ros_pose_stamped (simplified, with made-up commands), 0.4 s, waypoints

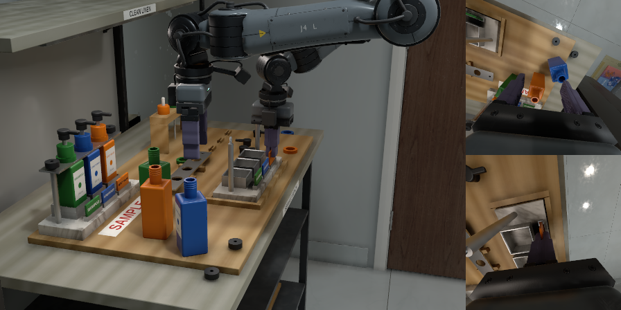R 203 -138 77, 0 0 -100, -100 -1 0, 3. L 259 240 211, 0 0 -100, -18 98 0, 72. Base. Camera -126 1246 580, 28 -90 -34, -96 -30 0
right_pose: {position: {x: 0.2031, y: -0.1382, z: 0.0765}, orientation: {x: -0.709, y: 0.705, z: 0.001, w: 0.001}}
right_gripper: {position: 0.0026}
left_pose: {position: {x: 0.2593, y: 0.2401, z: 0.2113}, orientation: {x: 0.089, y: -0.996, z: 0.001, w: 0.000}}
left_gripper: {position: 0.0725}
base: {forward: 0.0000, left: 0.0000, turn_left: 0.000}

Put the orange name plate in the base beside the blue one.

right_pose: {position: {x: 0.2032, y: -0.1381, z: 0.0682}, orientation: {x: -0.711, y: 0.704, z: 0.001, w: 0.001}}
right_gripper: {position: 0.0000}
left_pose: {position: {x: 0.2593, y: 0.2402, z: 0.2113}, orientation: {x: 0.089, y: -0.996, z: 0.001, w: 0.000}}
base: {forward: 0.0000, left: -0.0002, turn_left: 0.000}
